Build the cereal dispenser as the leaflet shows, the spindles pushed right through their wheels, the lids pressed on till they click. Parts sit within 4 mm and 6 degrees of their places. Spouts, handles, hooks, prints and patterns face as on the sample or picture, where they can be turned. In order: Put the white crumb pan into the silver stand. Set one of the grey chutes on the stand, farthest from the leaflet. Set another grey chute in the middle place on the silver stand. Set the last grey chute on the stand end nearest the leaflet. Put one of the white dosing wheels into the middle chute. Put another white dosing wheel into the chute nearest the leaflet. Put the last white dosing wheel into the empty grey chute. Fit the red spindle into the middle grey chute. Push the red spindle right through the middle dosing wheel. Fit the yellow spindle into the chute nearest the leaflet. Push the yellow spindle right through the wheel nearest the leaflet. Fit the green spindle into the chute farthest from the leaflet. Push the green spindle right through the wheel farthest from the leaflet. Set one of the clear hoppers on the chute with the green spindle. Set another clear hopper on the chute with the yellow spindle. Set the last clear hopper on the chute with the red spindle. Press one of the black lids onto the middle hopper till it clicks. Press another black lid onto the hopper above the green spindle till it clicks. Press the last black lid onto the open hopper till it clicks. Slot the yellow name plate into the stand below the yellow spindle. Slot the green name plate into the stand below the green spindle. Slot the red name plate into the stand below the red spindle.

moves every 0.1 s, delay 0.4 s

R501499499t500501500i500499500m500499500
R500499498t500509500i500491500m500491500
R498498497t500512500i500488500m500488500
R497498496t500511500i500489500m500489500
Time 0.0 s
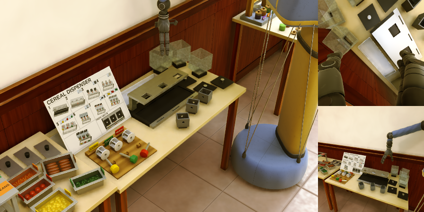C537 R509809812499600500510500401152t500408677i515590678m485590678e549684904

Rt500509499i500490499m500490499
Rt500507499i500489499m500489499
Rt500506500i500489500m500489500
Rt500506500i500488500m500488500
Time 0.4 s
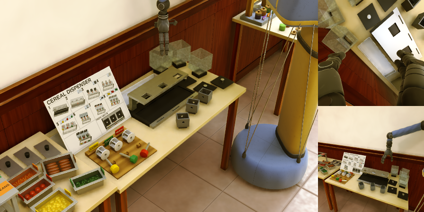C537 R508809811500600500510500401139t500418677i515580679m485580679e549684904

Rt500507500i500488500m500488500
Rt500508500i500488500m500488500
R502497498t500508500i500488500m500488500
Rt500509500i500488500m500488500
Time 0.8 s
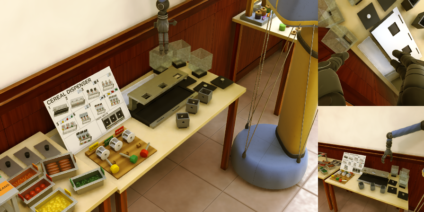C537 R507809811500600500510500401118t500427677i515567678m485567678e549684903

Rt500509500i500488500m500488500
Rt500509500i500488500m500488500
Rt500509500i500488500m500488500
Rt500509500i500488500m500488500
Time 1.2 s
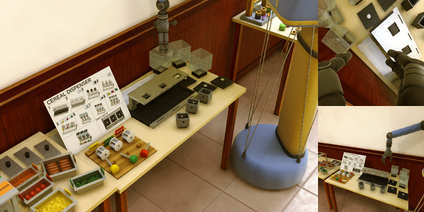C537 R507808811500600500510500401095t500436677i515553678m485553678e549684903

Rt500511500i500488500m500488500 B500504498
Rt500512500i500488500m500488500 B498517493
Rt500512500i500495500m500495500 B497533485
Rt500512500i500495500m500495500 B496544480
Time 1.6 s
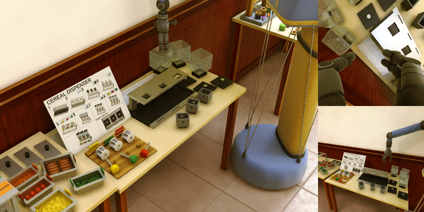C537 R508808811500600500510500401073t500445677i515541678m485541678e549683903

Rt500512500 B497545480
R502498498t500501500i500499500m500499500 B497539483
Rt500506498i500493498m500493498 B498524489
Rt500504500i500499500m500499500 B499509496
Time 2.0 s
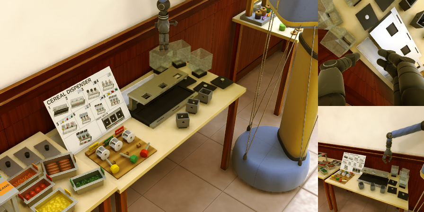C537 R509809809500600499508499400045t500460677i515528678m485528678e552683899

Rt500507499i500496499m500496499 B500505498
Rt500513497i500492498m500492498 B502509495
Rt500501500i500501500m500501500 B503516492
Rt500499501i500504501m500504501 B504522490
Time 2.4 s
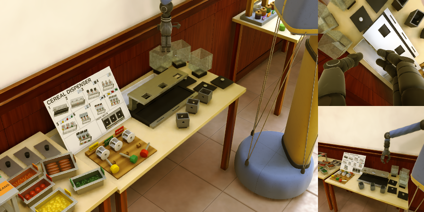C537 R512808801499600501503501400033t500468676i515524677m485524677e559683892

B505528487
B507533484
B508538481
B509541479
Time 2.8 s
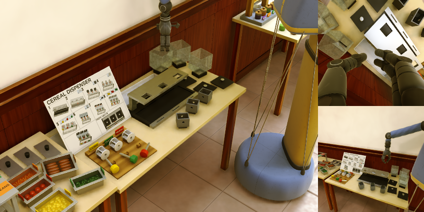C537 R511809803500600499502499400022t500476675i515520677m485520677e560684891

B510546477
B510551475
B511556473
B512560471
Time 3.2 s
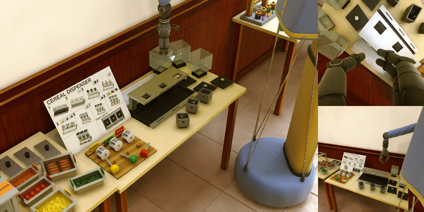C537 R510808797499600500498500400029t500473676i515525678m485525678e562683883

B513562469
B514566468
B515568467
B516571465
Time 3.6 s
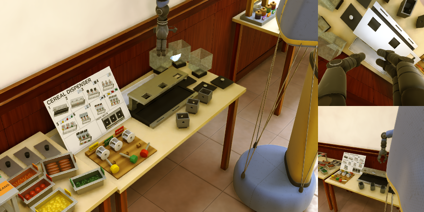C537 R507808791500600500490500400029t500473676i515525678m485525678e566684873

B516573464
B516573464
B517576463
B516575463
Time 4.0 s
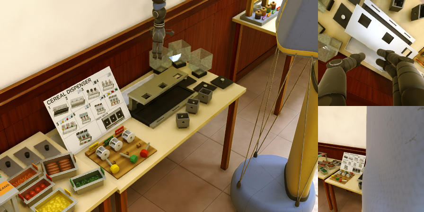C537 R501808782499600500480500402030t500473676i515525678m485525678e568684859

B516575463
B517576462
B516574463
B516574464
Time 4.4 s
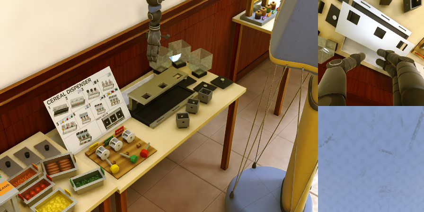C537 R495808773499600500470500405030t500473676i515525678m485525678e570684843

B516572465
B516571465
B514567467
B514564468
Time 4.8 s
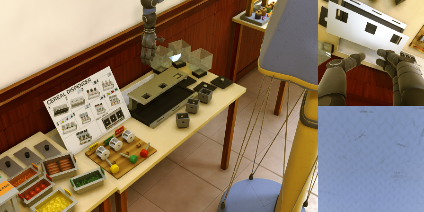C537 R488808766500600500459500409030t500473676i515525678m485525678e570684827

B513562470
B512558471
B511554473
B511551475
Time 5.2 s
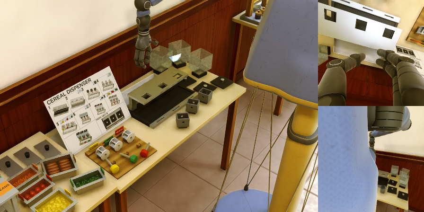C537 R481808759500600500451500413030t500473676i515525678m485525678e569684812

B510546478
B509542480
B507536482
B506531484
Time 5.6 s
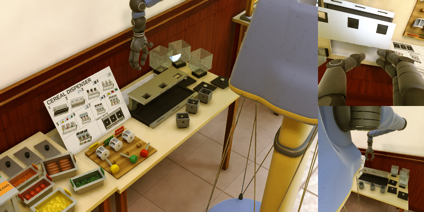C537 R474808755499600500444500417030t500473676i515525678m485525678e567683800

B505525487
B504521490
B503515493
B502509496
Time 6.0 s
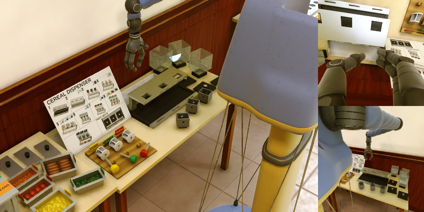C537 R469808751500600500439500421030t500473676i515525678m485525678e564683791

hold
hold
R501500501500501500500
R500508510499509501500t500502500i500499500m500499500
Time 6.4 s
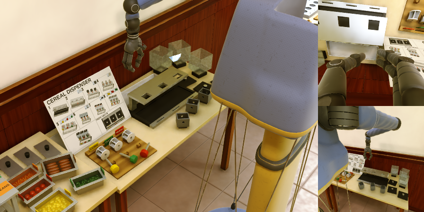C537 R467808750500600500437500422030t500473676i515525678m485525678e563683786

R499518521498517502500t500508498i500494499m500494499
R499527532498526503500t500502500i500498500m500498500
R499530537497532504500t500508497i500493498m500493498
R501531538498534505500t500498501i500501500m500501500e524529508
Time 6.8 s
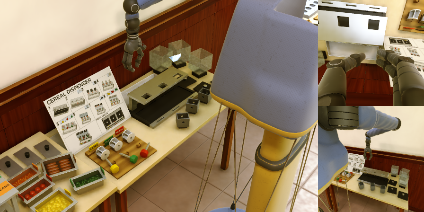C537 R467809751499600500436499424029t500473676i515525678m485525678e562684786

R500530537499535506500i500501501m500501501
R500528534499534506500
R501529533500535506500
R500529533501535507500
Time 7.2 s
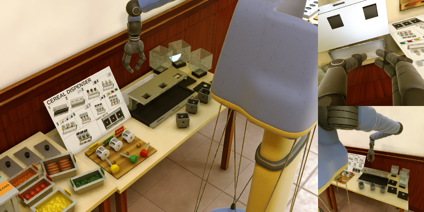C537 R466820765495600497411494454019t500479675i515520677m485520677e569693788

R499531533502535507500t500499500e515528499
R500532533502535506500
R499534533503535506500
R500539530504532505500
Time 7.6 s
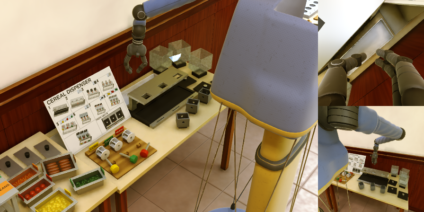C537 R466833780486599500401486502024t500476676i515523678m485523678e577705791

R500541527504529505500
R500537519503518503500e491526485
R499530510e490518487
R499517504e493512491
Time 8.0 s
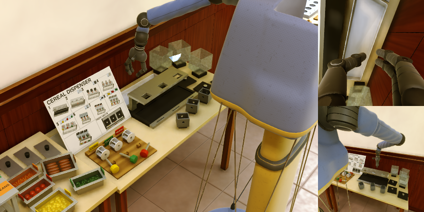C537 R466848794481598510415479549025t500476676i515523678m485523678e581717789

Re498507496
hold
R500498498
hold
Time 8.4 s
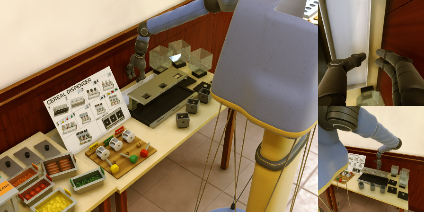C537 R465861802482597517428475565025t500476676i515523678m485523678e579727784

hold
hold
R499498498
hold
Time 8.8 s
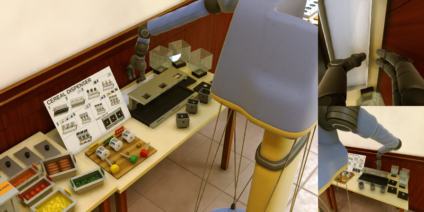C537 R465863802481597517428474565025t500476676i515523678m485523678e579729783

hold
hold
R501507500t500504500i500494500m500494500
R501516502
R501521501t500504501i500494500m500494500
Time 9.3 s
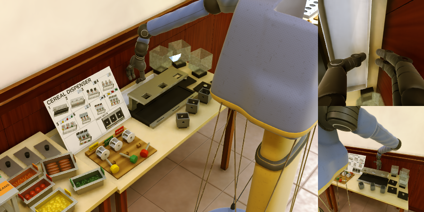C537 R465863802481597517428474565025t500476676i515523678m485523678e579729783

R501519500t500504501i500494500m500494500
R501514499t500505500i500494500m500494500
R501507499t500506500i500494500m500494500e495505494
R500502499501501501500t500506500i500494500m500494500e495502496
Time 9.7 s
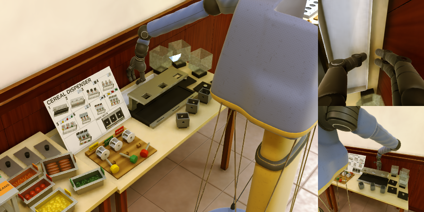C537 R465867803481597517428475565019t500478676i515519678m485519678e578731782

Rt500506500i500494500m500494500
R500499498500500500500t500506500
Rt500503498i500497498m500497498
Rt500506497i500495497m500495497
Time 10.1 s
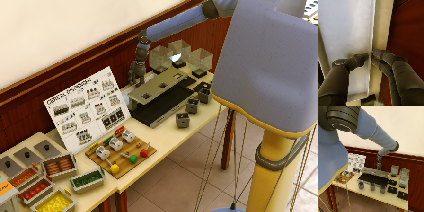C537 R465874803481597517428475565007t500483677i515513679m485513679e576734779

Rt500509495i500492496m500492496
Ri500493497m500493497
Rt500509496i500492497m500492497
hold
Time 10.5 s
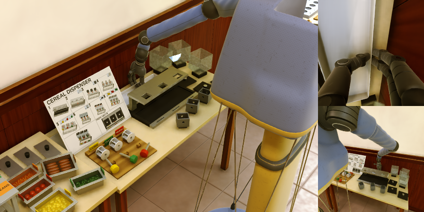C537 R465874803481597517429474565000t500487678i515510679m485510679e576734779

hold
R501498499
R501497499
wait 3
R501488499
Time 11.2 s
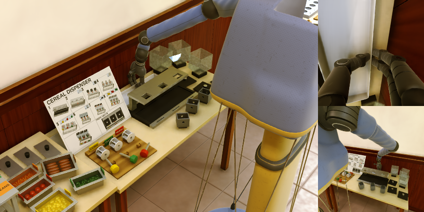C537 R465874803481597517429474565000t500488676i515509678m485509678e576734779

R501476499
R500458500
R500445499e509474516
R501435499e509467518
R501431498i500495498m500494498e510464518
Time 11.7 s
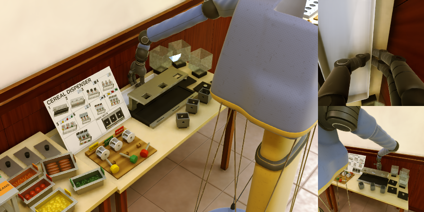C537 R466873803481597517429474565000t500488676i515509678m485509678e577734780

R504429496e511466517
R507430494499499499500e512468515
R512433492499494499500e515468515
R517436489499487498500e522466516
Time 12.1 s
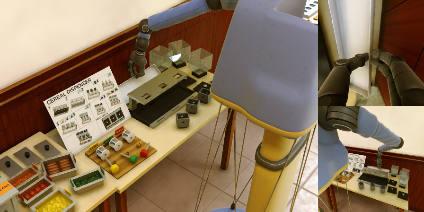C537 R466853803480596518429473565000t500485678i515507678m485508678e583723787

R524444485498477498500e527468516
R529452482498469497500
R535465479498465497500
R538477476498465496500
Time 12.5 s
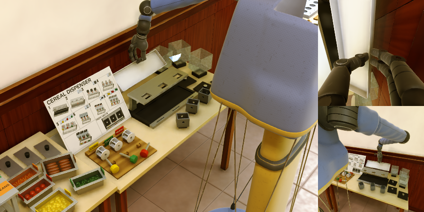C537 R468825801479596517427473562000t500485678i515508678m485508678e590709795

R540488475499465496500e531487508
R539496474499465496500e527490506
R538500473499464496500e522494504
R536502472499464496500t500513494i500496498m500496498e518495503
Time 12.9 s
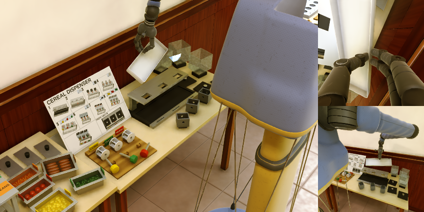C537 R480805795477597508408475529000t500485678i515508678m485508678e604696802

R534503470500464497500e513495502
R532504469500465497500e508496501
R530503467501465497500e505496501
R529503466501465497500e502495501
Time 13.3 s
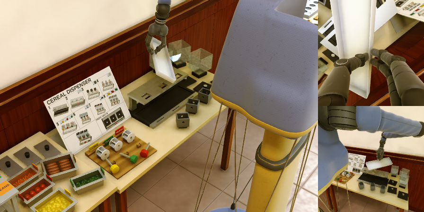C537 R496803785480598498404480481000t500485678i515508678m485508678e617692805

R527503465501465497500
R526502465502465497500
R524503463502465498500
R524503462502465498500
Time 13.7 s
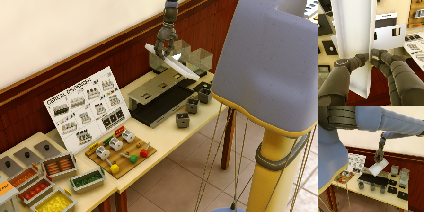C537 R510805772487599490425484436000t500486677i515508678m485508677e622690806

R524503460502465499500e487499498
R522502460503465499500e484498498
R522503458503465500500e484499498
R522506457503465500500
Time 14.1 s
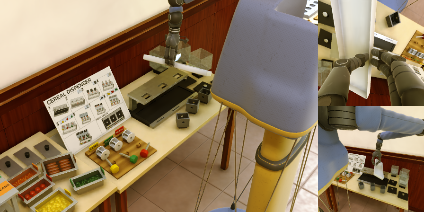C537 R521807758495599489465488407000t500486677i515508678m485508677e621689806

R521514459502466500500
R519522461502467500500
R516533469502468500500e479521493
R511538479502471501500e484522493
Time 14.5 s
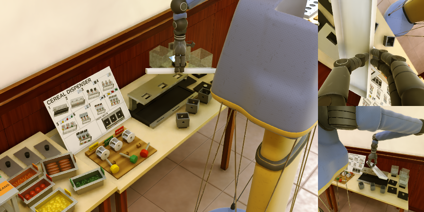C537 R531809742500600492515492402000t500486677i515508678m485508677e615688805

R505534489501479501500
R502526495501488501500
R501514498
R501505499
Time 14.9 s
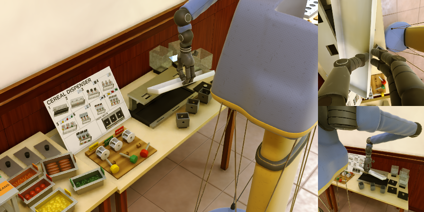C537 R539819727503600496560495420000t500486677i515508678m485508677e605695802

R500500499
R500500498
hold
hold
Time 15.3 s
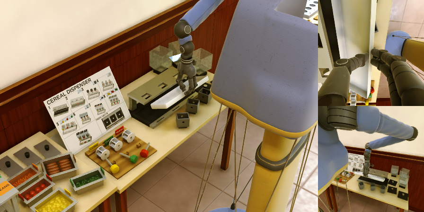C537 R540832724503600497576496435000t500486677i515508678m485509678e602702800

hold
R499508500
R496518501501500500500
R490524506502500500500
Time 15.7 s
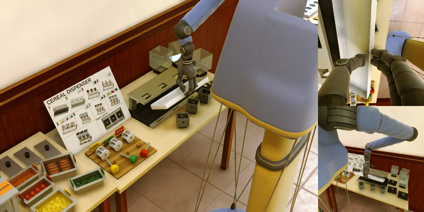C537 R540832724503600497575496434000t500486677i515508678m485509677e602702800

R483524512503499500500
R479522517e489508495
R477518519503500501500e490505496
R476515519506501504500e494506497
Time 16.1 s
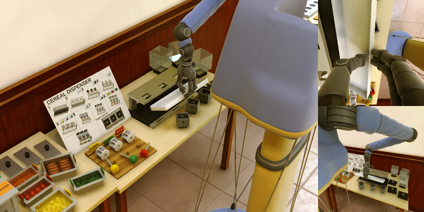C537 R540837725503600498575496434000t500486677i515509678m485509677e602705799

R481515516508500508500e501509498
R488514510510500511500e506510499
R494514506511500512500
R498513503511500513500
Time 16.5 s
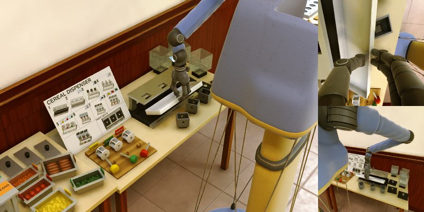C537 R533846731504600500576497435000t500486677i515509678m485509677e597709797

R499514502511500513500t500513494i500495499m500496499
R500516502511500513500
R500517503511500513500
R500517504510500512500
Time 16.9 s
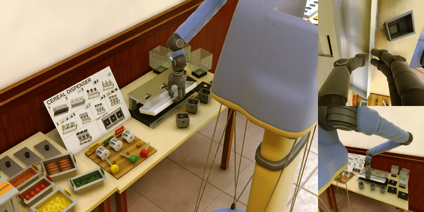C537 R525854738491599512575515435000t500486677i515509678m485509677e597713796

R501516504509500510500e510511499
R501509502506500507500
R501502500
R500499498501500502500
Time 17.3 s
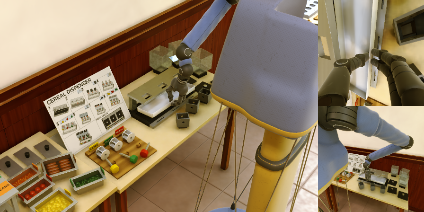C537 R523861740475593526570536439000t500486677i515509678m485509678e602721795

R500499498501500502500
R500499499
hold
hold
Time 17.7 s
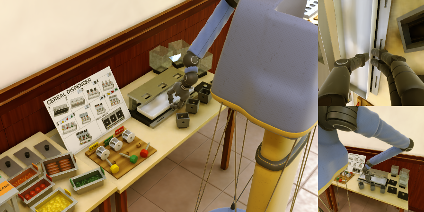C537 R523866742466588534566547442000t500486677i515509678m485509678e604724794

hold
R500498498
hold
hold
